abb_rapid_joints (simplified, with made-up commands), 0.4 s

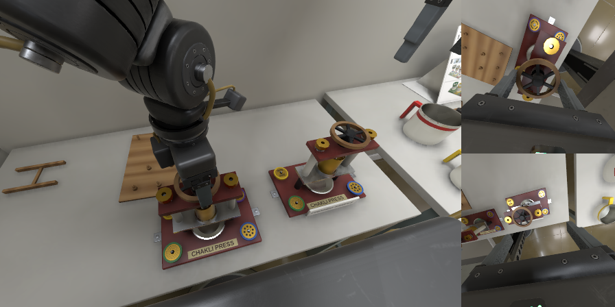R joints -1 146 20 108 -80 58 124, 358 -428 409, 0 0 -100, 0 -100 0, 110. L joints 133 1 -91 124 -62 35 -39, 307 -3 249, -1 0 -100, -99 -17 1, 80. Torso joints 668. Base. Camera 124 -19 538, 61 -15 -78, -24 -97 0
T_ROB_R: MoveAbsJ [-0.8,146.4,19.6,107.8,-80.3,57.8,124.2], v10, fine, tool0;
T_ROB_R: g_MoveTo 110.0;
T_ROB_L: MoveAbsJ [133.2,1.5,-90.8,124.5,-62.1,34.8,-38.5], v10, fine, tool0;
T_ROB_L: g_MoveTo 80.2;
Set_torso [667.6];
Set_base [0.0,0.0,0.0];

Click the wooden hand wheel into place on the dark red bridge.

T_ROB_R: MoveAbsJ [-0.8,146.4,19.6,107.7,-80.3,57.8,124.1], v10, fine, tool0;
T_ROB_L: MoveAbsJ [132.5,1.1,-91.2,124.9,-62.0,33.7,-38.2], v20, fine, tool0;
T_ROB_L: g_MoveTo 72.1;
Set_base [0.1,0.0,0.0];
